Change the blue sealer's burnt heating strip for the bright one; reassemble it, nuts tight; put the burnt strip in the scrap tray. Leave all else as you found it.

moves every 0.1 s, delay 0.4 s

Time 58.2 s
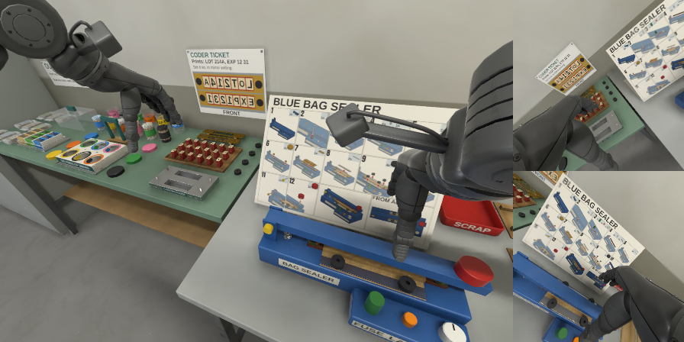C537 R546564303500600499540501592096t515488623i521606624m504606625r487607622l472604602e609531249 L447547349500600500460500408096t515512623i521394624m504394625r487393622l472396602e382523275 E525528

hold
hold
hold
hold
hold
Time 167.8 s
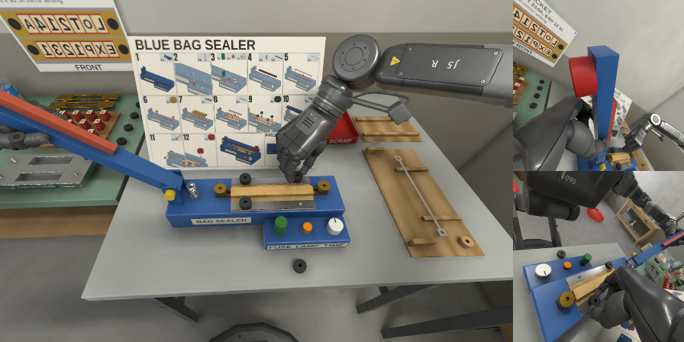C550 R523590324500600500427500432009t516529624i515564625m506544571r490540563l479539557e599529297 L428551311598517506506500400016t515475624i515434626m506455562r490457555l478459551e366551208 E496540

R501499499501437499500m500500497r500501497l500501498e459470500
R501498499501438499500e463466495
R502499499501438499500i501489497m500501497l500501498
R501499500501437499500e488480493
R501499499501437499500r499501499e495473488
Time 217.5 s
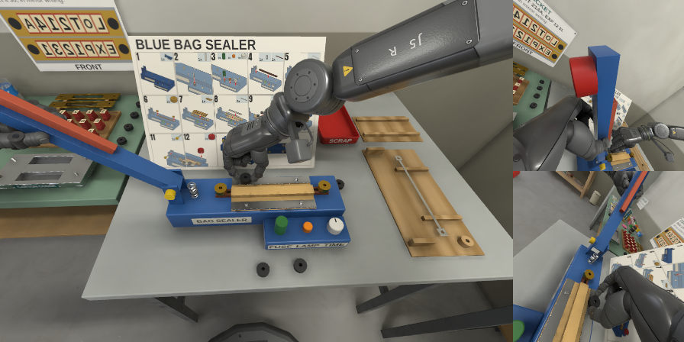C550 R496591322500600500400500495011t515527625i515564625m506543574r490540566l478539560e580507295 L428551311598517506506500400016t515475624i515434626m506455562r490457555l478459551e367551208 E496540

R502500499500438500500t499508498m500500497l501501498
R502500499500437499500m500500497r500500497l500500498
R501500499500437499500m500500497r500500497l500500498
R501500499501437499500
R501500499501438499500m500500497r500501497l500501498e469513500
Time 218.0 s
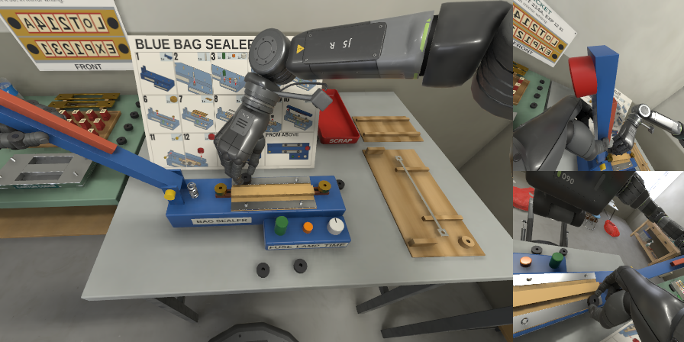C550 R496590322499600500460500408007t516531623i515563625m506544570r490540562l479539556e563523306 L428551311598517506506500400016t515475624i515434626m506455562r490457555l478459551e367551208 E496540

R501500500501437499500e479512500
R501501500501437500500t499506499i501492498m500501498l500501498
R501500500501436499500t499505499r500502500l500501500
R500500500501437499500m500500501r500501501
R499500499501436500500t500507498i501491497e507476494
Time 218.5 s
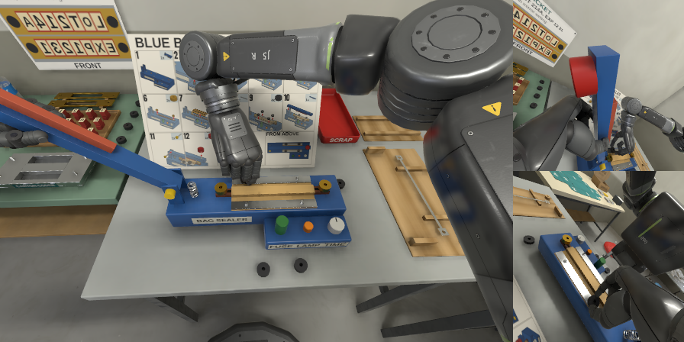C550 R497590322499600500565500424007t516531624i515562625m506544565r490540558l479540553e545530307 L428551311598517506506500400016t515475624i515434626m506455562r490457555l478459551e367551208 E496540

R500500499501437500500e512464488
R500500499501437500500t501508498i502488497m500501499r499501499 Lt502485497
R500500499501437500500t501509498i502487497l500500499
R501500499500437500500
R501500499500437500500
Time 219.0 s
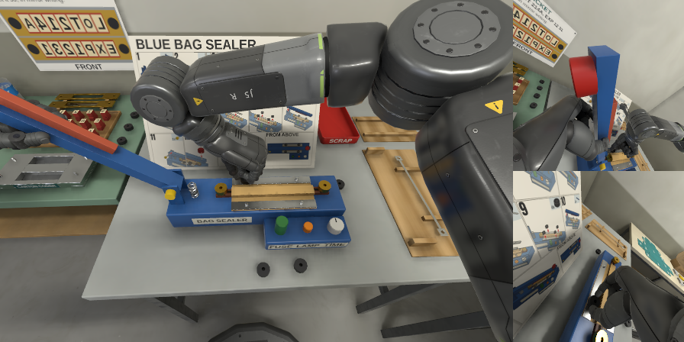C550 R497590322499600499599501514008t515530624i515563625m506544565r490542558l478541552e546524305 L428551311598517506506500400016t515475624i515434626m506455562r490457555l478459551e367551208 E496540

R500500498500437500500
R500500497501437501500t500510497i502489496m500500499r500501499
R501501497501439501500
R501501498500444501500t500505499i501493498
R501500498500452500500m500500502r500499501l501500501
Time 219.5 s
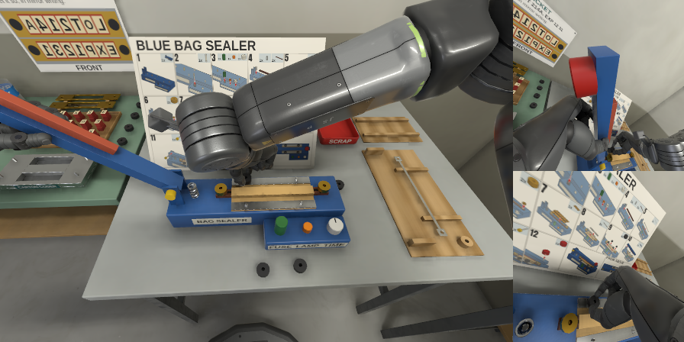C550 R496590323500600499519501598008t515530624i515562626m506545564r489542557l478541552e570517303 L428551312598517506506500400016t515475624i515434626m506455562r490457555l478459551e366551209 E496540

R501500499500460501500e523510493
R501500499500476501500m500499503r500499502l501499502
R501500499500491501500
hold
hold
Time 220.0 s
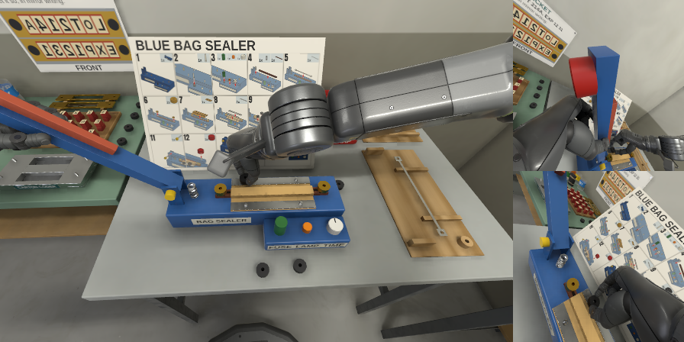C550 R496590323501600500429500570009t515530624i515563626m506545564r490543557l478541552e592524299 L428551311598517506506500400016t515475624i515434626m506455562r490457555l478459551e366551208 E496540

R501500499t500504499i501495499r500500501
R501499499499504500500t500501500i500498500r500499500
R501499498499519500500t500499500i500501500r500500499e493500504
R501500498500535500500t500498500i500501500r500500499
R501500499500547500500t500497500i500501499
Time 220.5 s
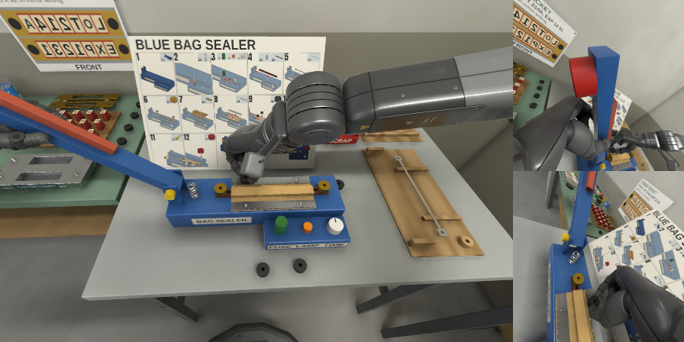C550 R496590323500600501419500559008t515530624i515563626m506544566r490542559l479540553e593524298 L428551311598517506506500400016t515475624i515434626m506455562r490457555l478459551e366551208 E496540

R501499500500555500500t500497500i500501499
R500499500500560500500t500495500i500505499m500500501r500500502l500500501e444483510
R500498500500562500500t500497500m500500502r500499504l500499503
R501498499500563500500i500503500m500500502r500499505l500499504
R501499499500564500500m500500506r500499505l501499504
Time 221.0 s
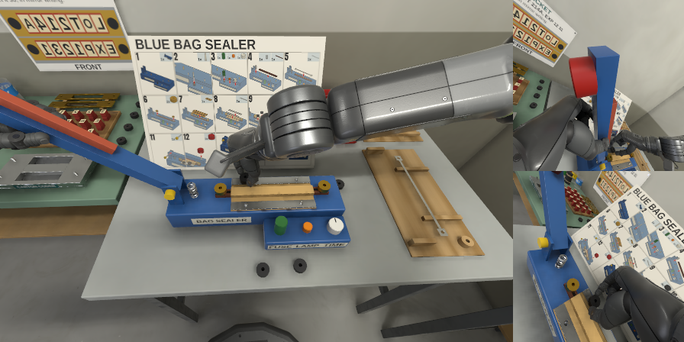C550 R496590322500600500451500587012t515528624i515566626m506544566r490542559l479540554e586522301 L428551311598517506506500400016t515475624i515434626m506455562r490457555l478459551e366551208 E496540

R501500499499563499500r500499503e451505502
R501500499499563499500m500500502r500500502e455500497
R501499499499563500500m500500502r500500501l500500501e467513502
R501498499500563501500e480531509
R502501499499562500500
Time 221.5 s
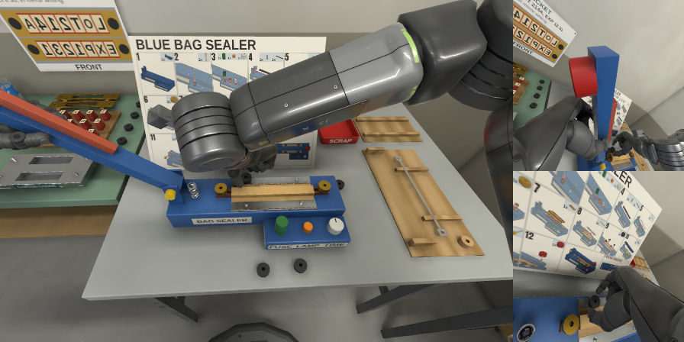C550 R496590323499600500564500576018t515524624i515570625m506543571r490540564l479539558e554519304 L428551311598517506506500400016t515475624i515434626m506455562r490457555l478459551e367551208 E496540

R502500499500562500500e491517504
R501499499500561500500
R501498499500562500500e508506503
R502499499500562500500
R502499499500563500500e528500504
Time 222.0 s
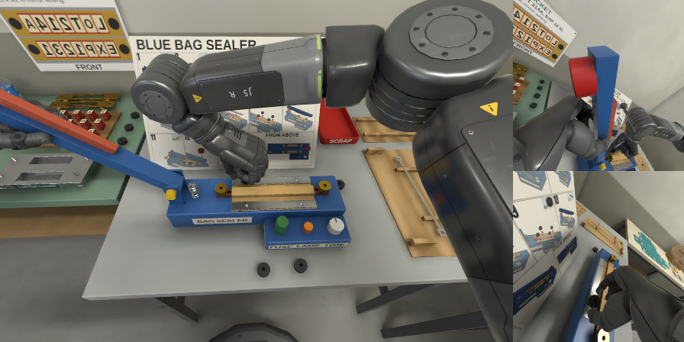C550 R497590322500600500599500485018t515524624i515570625m506543574r490540566l479539559e544528306 L428551311598517506506500400016t515475624i515434626m506455562r490457555l478459551e367551208 E496540

R502499499500562501500
R501499499500562501500
R501499499500562501500
R501499499500563501500
R501498499501562501500
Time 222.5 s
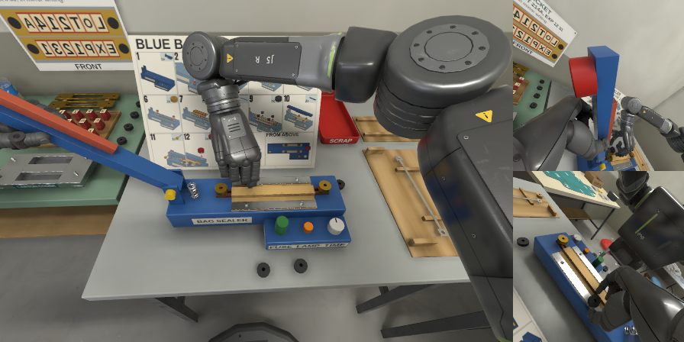C550 R497590322501600500530500405018t515524624i515570625m506543574r490540566l479539559e551530308 L428551311598517506506500400016t515475624i515434626m506455562r490457555l478459551e367551208 E496540

R501498498501562501500
R501498498501562501500
R501499497501562501500
R500498497501552501500
R501498498501529501500
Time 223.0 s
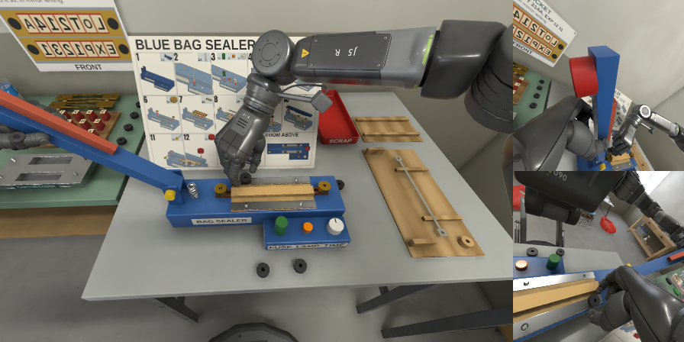C550 R496590323501600500420501440018t515524624i515570625m506543574r490540566l479539559e581522302 L428551311598517506506500400016t515475624i515434626m506455562r490457555l478459551e366551208 E496540

R502499499501510501500
hold
R502499499
Rt500504500i499497500
R500499498500500500500i500491500
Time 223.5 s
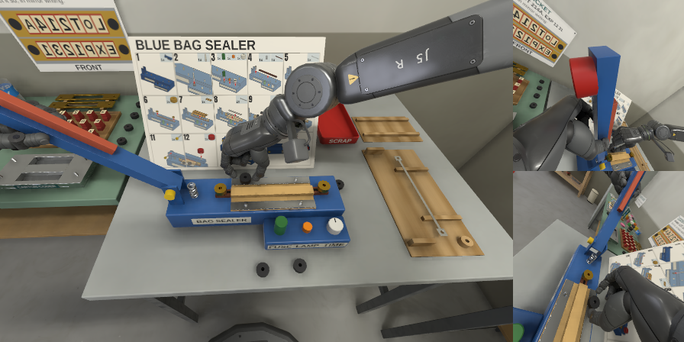C550 R496590323500600500402500519018t515524624i515570625m506543574r490540566l479539559e581503292 L428551311598517506506500400016t514475624i515434626m506455562r490457555l478459551e367551209 E496540

Rt500504500i500491500
Rt500504500i500495500
R501500499500490500500t500501500i500499500 Lt503485496
R501500499500467499500t501505499i501495498m500500499r500500499l500500499
R502500500500448500500t501509498i501491497m500500497r500500497l501500497
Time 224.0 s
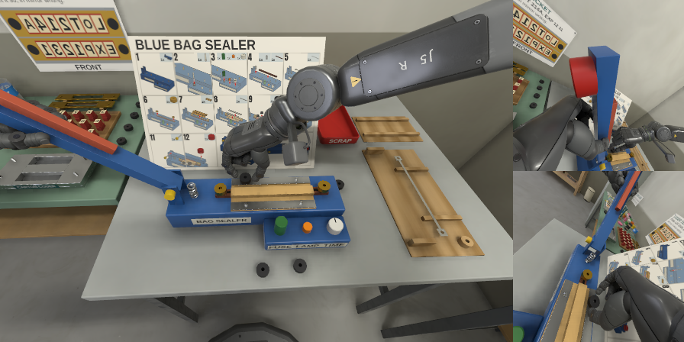C550 R496590322500600500402500519014t515527624i515567625m506543574r490540566l479539559e581503291 L428551311598517506506500400016t515475624i515434626m506455562r490457555l478459551e366551208 E496540

R503500501500440500500t501511497i502490497
R502500500500437500500i502489497m500500497r500500497l501501497e468539526
R501499500500437500500t499508498i502488497m500500497r500500497l501501497
R501499500500437500500m500500497
R501500500500437500500t498507498m500500497r500500497l500500498
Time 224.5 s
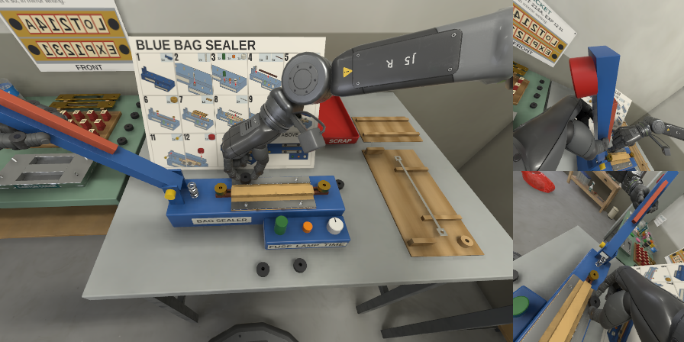C550 R496590322501600500402501479009t516529624i515563625m506543573r490540565l479539558e585517299 L428551312598517506506500400016t515475624i515434626m506455562r490457555l478459551e366551208 E496540

R501500500501437500500
R501500500501437499500m500500497r500501497l500500498e447501500
R500500499501437499500
R500500499501437499500m500500497l500501498
R500500500501437499500m500501498r500501498
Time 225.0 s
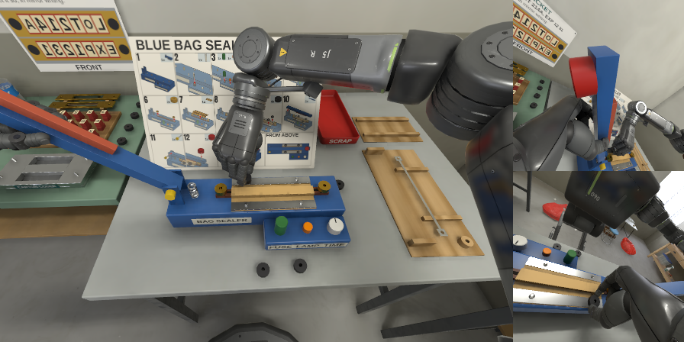C550 R496590322499600500488499401008t516531624i515563625m507544568r490540560l479540554e559533309 L428551311598517506506500400016t515475624i515434626m506455562r490457555l478459551e366551208 E496540

R500500500501437499500e484486493
R500500499501437500500
R500500499502436500500m500501499r499502499l500501500
R499499499502437500500e507470490
R500499499501438500500e511459485
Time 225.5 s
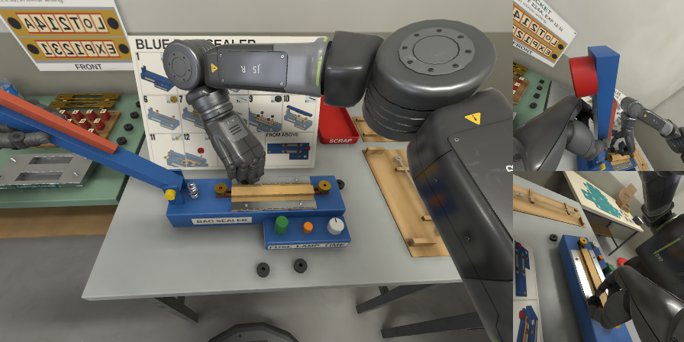C550 R497590322499600499584500445009t516530624i515563625m507544564r490541557l478541551e544529307 L428551311598517506506500400016t515475624i515434626m506455562r490457555l478459551e367551208 E496540

R500500498501437500500
R500500498501437500500
R500500498500436500500
R501500498500436500500
R501500498500438501500
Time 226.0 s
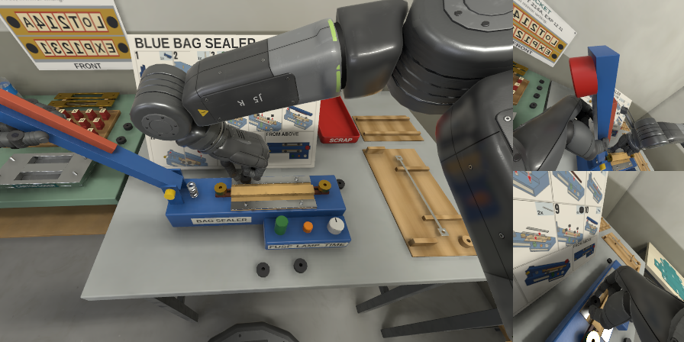C550 R497590323500600500586500552009t515530624i515562625m507545563r490543556l478542551e550515302 L428551311598517506506500400016t515475624i515434626m506455562r490457555l478459551e367551208 E496540

R501500498501437501500
R501500498501439501500
R501500498501447501500
R501500498500454501500
R501500499500465501500e521508494
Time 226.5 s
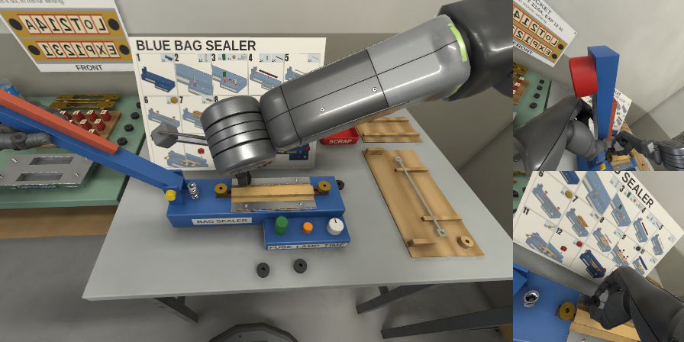C550 R496590323500600499502501600009t515530624i515562625m507545563r490543556l478542551e571515302 L428551312598517506506500400016t515475624i515434626m506455562r490457555l478459551e366551208 E496540

R502500499500481501500
hold
R501500499
hold
Rt500505499i501494498
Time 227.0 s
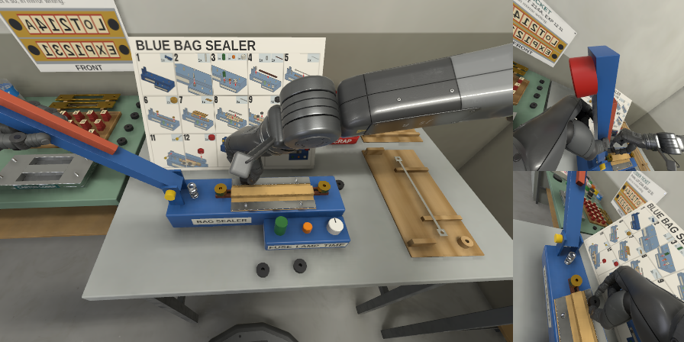C550 R496590322500600500421500561009t515530624i516562625m507545563r490543556l478542551e592522298 L428551311598517506506500400016t515475624i515434626m506455562r490457555l478459551e366551208 E496540

R502499499t500501500i500499500
R502499499500508500500t500499500i500501500e498502502
R501499499500525500500t500498500i500501500
R501499499500538500500t500497500i500501500
R500499499500548500500t500497500i500502500
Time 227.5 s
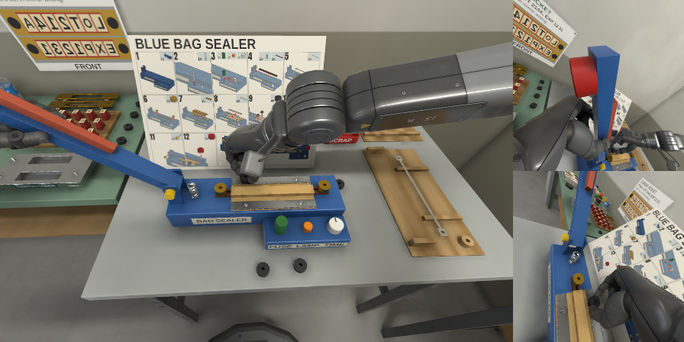C550 R496590322500600500420500560010t515529624i516563625m507545563r490543556l478542551e593522298 L428551311598517506506500400016t515475624i515434626m506455562r490457555l478459551e366551208 E496540

R500499499500556500500t500497500i500503500
R500499499500562500500t500499500i500503499e440484509
R501499499500563500500t500499500m500499503r500498502l500499502
R501499499500564500500i500502500m500498507r500499504l501498503
R501499499499563500500t500499500m500498507r500498507l501498505e446503503
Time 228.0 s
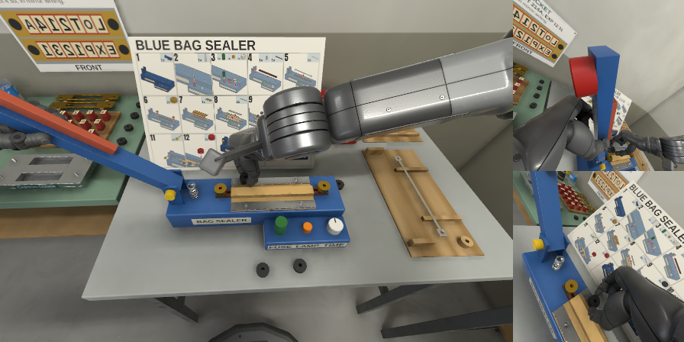C550 R496590323500600500466500594015t515526624i515566626m507545563r490543556l478542551e579519302 L428551311598517506506500400016t515475624i515434626m506455562r490457555l478459551e366551208 E496540

R501499499499563500500m500499507
R501499499499563500500m499500505r500500504e460508500
R500499499500562500500m499500502r500500502l500500502e473527507
R501499499500562500500m500501502r500500502
R502501499499561500500l500500502
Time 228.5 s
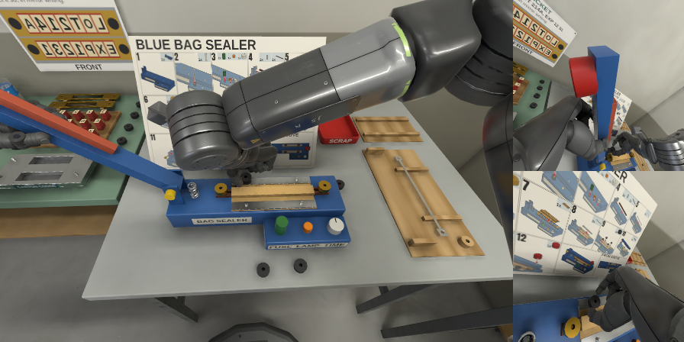C550 R497590323499600500570501571017t515525624i515570625m507543569r490541561l479540555e552517304 L428551311598517506506500400016t515475624i515434626m506455562r490457555l478459551e367551208 E496540

R502499499499563500500r500500502
R501499499500563500500l501500501
R502499499500562500500r500499501l501500501e512510505
R502500499500562500500
R502499499500563501500
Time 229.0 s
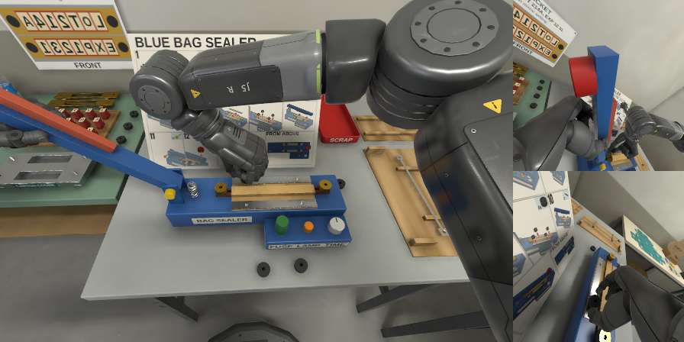C550 R496589322500600500595500468017t515524624i515570625m507544574r490541565l478539558e544528306 L428550311598517506506500400016t515475624i515434626m506455562r490457555l478459551e367551208 E496540

R501500499500563501500
R501499499500562501500
R501498499500562501500
R501498499500562501500
R501498499501562501500
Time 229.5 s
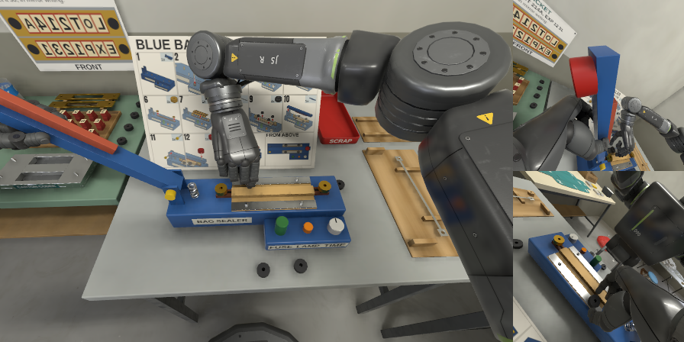C550 R497590322500600500524500403017t515524624i515570625m507544574r490540566l479539559e553532309 L428551311598517506506500400016t515475624i515434626m506455562r490457555l478459551e367551208 E496540

R501499498501562501500e542470477
R501498498501560501500
R500498497501557501500e505443469
R500498497500546501500
R501498498500525501500
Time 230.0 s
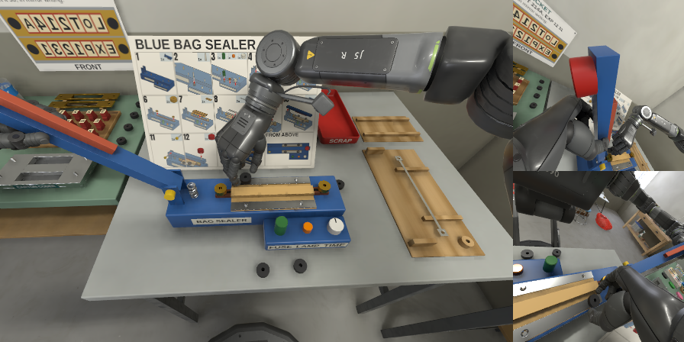C550 R496590322501600500423500436017t515524624i515570625m507544574r490540566l479539559e579527305 L428551311598517506506500400016t515475624i515434626m506455562r490457555l478459551e366551208 E496540

R502499499501509501500
hold
hold
R501499498500499500500
hold
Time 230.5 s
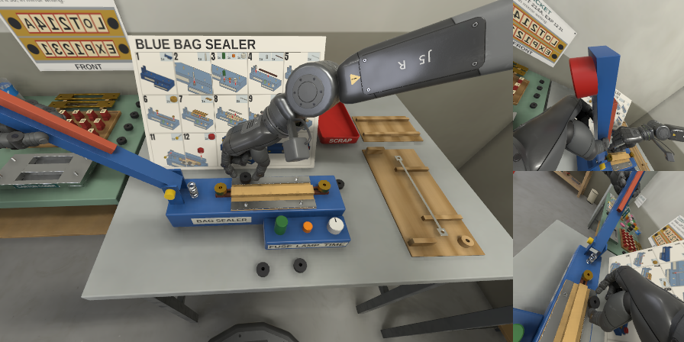C550 R496590322500600499402500518017t515524624i515570625m507544574r490540566l479539559e583504292 L428551311598517506506500400016t515475624i515434626m506455562r490457555l478459551e367551208 E496540

R500499499
Rt500503501i500496500
Rt500508501i500495500
R501500499t500504500i500495500
Rt500501500i500495500
